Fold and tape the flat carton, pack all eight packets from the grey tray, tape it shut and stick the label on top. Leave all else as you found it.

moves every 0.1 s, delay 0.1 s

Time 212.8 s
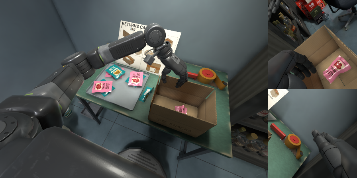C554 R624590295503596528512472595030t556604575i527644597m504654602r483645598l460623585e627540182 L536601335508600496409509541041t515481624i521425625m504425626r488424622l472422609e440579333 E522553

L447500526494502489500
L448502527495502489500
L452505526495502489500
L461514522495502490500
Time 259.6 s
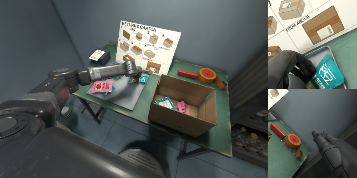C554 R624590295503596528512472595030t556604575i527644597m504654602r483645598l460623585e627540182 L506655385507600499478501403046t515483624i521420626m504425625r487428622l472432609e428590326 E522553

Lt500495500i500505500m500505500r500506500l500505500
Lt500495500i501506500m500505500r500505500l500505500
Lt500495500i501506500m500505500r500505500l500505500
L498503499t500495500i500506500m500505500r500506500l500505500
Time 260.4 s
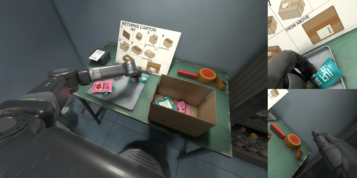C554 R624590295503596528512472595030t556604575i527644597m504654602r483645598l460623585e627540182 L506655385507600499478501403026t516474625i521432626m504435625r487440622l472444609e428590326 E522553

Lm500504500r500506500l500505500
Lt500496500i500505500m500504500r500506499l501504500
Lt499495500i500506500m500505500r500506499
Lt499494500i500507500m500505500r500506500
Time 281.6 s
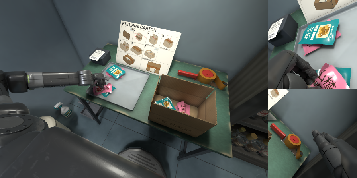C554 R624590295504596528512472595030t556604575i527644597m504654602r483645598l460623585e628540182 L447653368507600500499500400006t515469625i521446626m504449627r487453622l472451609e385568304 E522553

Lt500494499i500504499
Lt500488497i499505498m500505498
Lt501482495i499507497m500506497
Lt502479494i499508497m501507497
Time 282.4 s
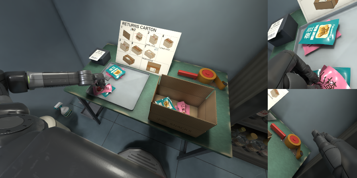C554 R624590295504596528512472595030t556604575i527644597m504654602r483645598l460623585e628540182 L447653368507600499499500400000t515466625i522451625m504451626r487453622l472451609e385568304 E522553

hold
Lt502481494
hold
Lt502481494
hold
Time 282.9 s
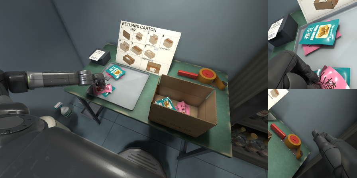C554 R624590295504596528512472595030t556604575i527644597m504654602r483645598l460623585e627540182 L447653368507600500499500400000t514465625i522451625m503451627r487453622l472451609e385568304 E522553

hold
hold
hold
Li498509496
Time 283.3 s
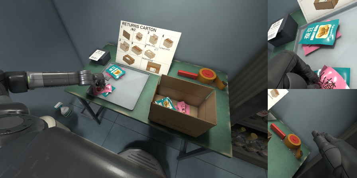C554 R624590295504596528512472595030t556604575i527644597m504654602r483645598l460623585e627540182 L447653368507600500499500400000t514464625i522450625m503451627r487453622l472451609e385568304 E522553

hold
hold
hold
hold
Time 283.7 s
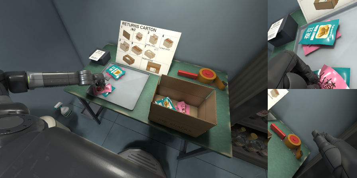C554 R624590295504596528512472595030t556604575i527644597m504654602r483645598l460623585e627540182 L447653368507600500499500400000t513464625i521451625m503451627r487453622l472451609e385568304 E522553

hold
hold
Lt504481494
hold
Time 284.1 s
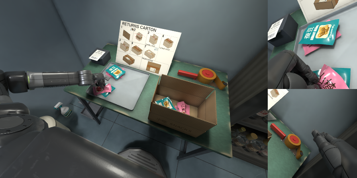C554 R624590295504596528512472595030t556604575i527644597m504654602r483645598l460623585e627540182 L447653368507600500499500400000t513464625i521451625m503450627r487453622l472451609e385568304 E522553

hold
hold
hold
hold
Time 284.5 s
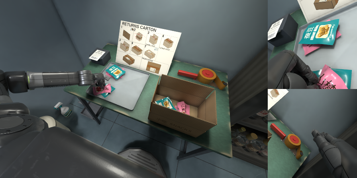C554 R624590295504596528512472595030t556604575i527644597m504654602r483645598l460623585e627540182 L447653368507600500499500400000t511465625i521453625m503450627r487453622l472451609e385568304 E522553

hold
hold
hold
L500493500
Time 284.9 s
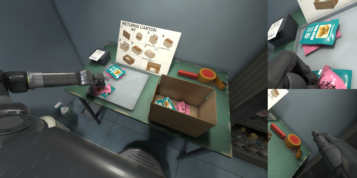C554 R624590295504596528512472595030t556604575i527644597m504654602r483645598l460623585e627540182 L447653368507600499499500400000t511465625i521453624m503450627r487452622l472451609e385568304 E522553

L501486500i499507497
L501479501
L501476501
L500474500
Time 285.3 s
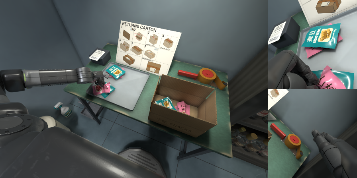C554 R624590295504596528512472595030t556604575i527644597m504654602r483645598l460623585e628540182 L448646368507600500499500400000t510465625i520453624m503450627r487453622l472451609e384565303 E522553

L500475500
L500483501t507480494
hold
L500499500
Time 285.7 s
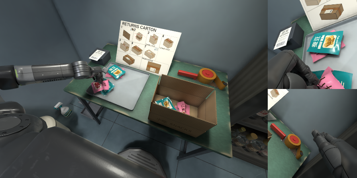C554 R624590295504596528512472595030t556604575i527644597m504654602r483645598l460623585e628540182 L447639368507600500499500400000t509465625i520454624m503449627r487452622l472451609e382563302 E522553

hold
hold
hold
hold
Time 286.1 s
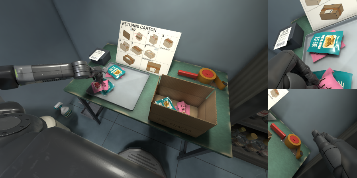C554 R624590295504596528512472595030t556604575i527644597m504654602r483645598l460623585e628540182 L447639368507600500499500400000t509465625i520454624m503449628r487452622l472451609e382563302 E522553

hold
hold
hold
hold
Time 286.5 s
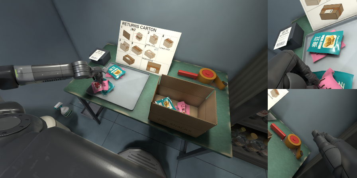C554 R624590295504596528512472595030t556604575i527644597m504654602r483645598l460623585e628540182 L447639368507600500499500400000t509465625i520454624m503449628r487452622l472451609e382563302 E522553

hold
hold
L511496497500508501500
L521492493499516502500
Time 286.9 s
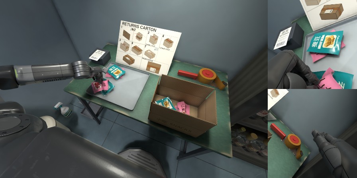C554 R624590295504596528512472595030t556604575i527644597m504654602r483645598l460623585e628540182 L448639368507600499499500400000t509465625i520454624m503449628r487452622l472451609e382563302 E522553

L527490490499520503500
L527490489499520502500
L527491490499519502500
L527491490499519502500
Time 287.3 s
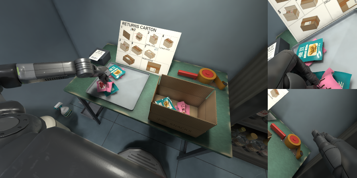C554 R624590295504596528512472595030t556604575i527644597m504654602r483645598l460623585e627540182 L458636364503600497472498404000t509465625i520454624m503449628r487452622l472451609e384563304 E522553

L527491490499520502500
L527490490499520502500
L527490490499520502500
L526490490500520502500e510500512
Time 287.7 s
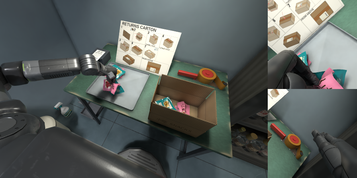C554 R624590295504596528512472595030t556604575i527644597m504654602r483645598l460623585e627540182 L469632359499600495446495416000t508465625i520454624m503449628r487452622l472451609e387565307 E522553

L526489490499519502500
L526486489499519502500
L526480489499520502500
L525475490499520502500
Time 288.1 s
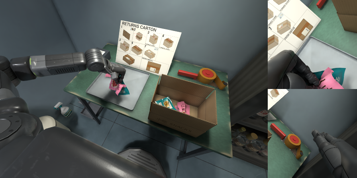C554 R624589295504596528512472595030t556604575i527644597m504654602r483645598l460623585e627540182 L479627355494600495425493434000t508465625i520455624m503449628r487452622l472451609e391565312 E522553

L524468491499520502500
L524464491499520502500
L524461491500520503500
L523462490499519503500
